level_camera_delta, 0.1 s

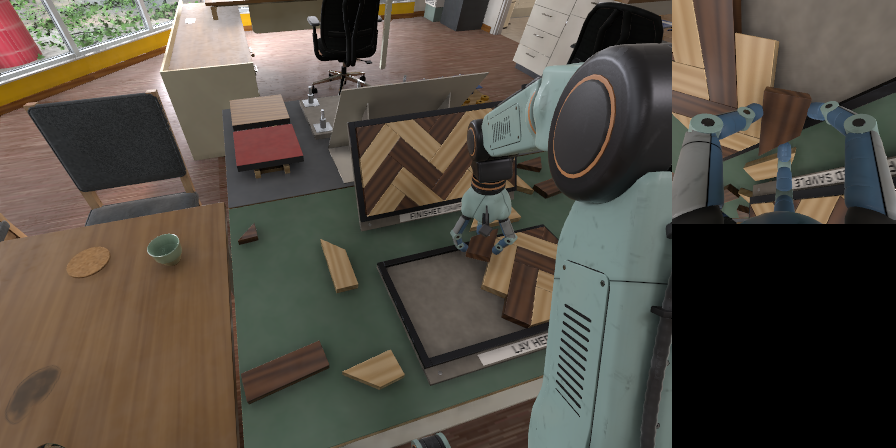R 324 536 457, 20 97 -10, -63 21 75, 57, tips 0 -35 147, 32 19 147, -31 19 146. Base. Camera 601, 0 72 69, 100 0 0

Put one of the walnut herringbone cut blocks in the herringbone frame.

R499502500501500500485t500505499i497496499m503496499 B500500500
